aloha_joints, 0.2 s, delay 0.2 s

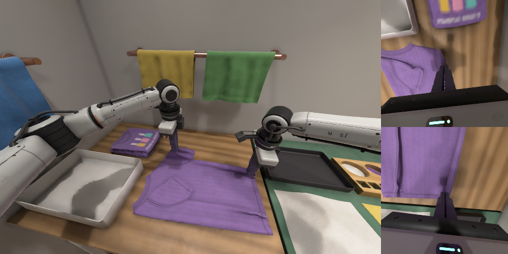R joints 100 34 -107 94 -88 75 -31, 513 -165 817, 10 -1 -99, 99 -1 10, 2. L joints 83 29 -75 83 79 -98 -39, 544 153 863, 8 0 -100, 100 -2 8, 3. Torso joints 270. Base. Head 10 35. Camera 157 16 1257, 81 14 -57, 18 -98 0
[1.450, 0.509, -1.306, 1.455, 1.375, -1.716, -0.680, 0.03, 1.747, 0.600, -1.876, 1.646, -1.532, 1.311, -0.534, 0.01, 0.270, 0.000, 0.000, 0.000, 0.177, 0.611]

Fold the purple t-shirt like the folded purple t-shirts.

[1.457, 0.607, -1.288, 1.714, 1.407, -1.743, -0.523, 0.00, 1.775, 0.649, -1.885, 1.773, -1.593, 1.291, -0.443, 0.02, 0.271, 0.000, 0.000, 0.000, 0.179, 0.610]
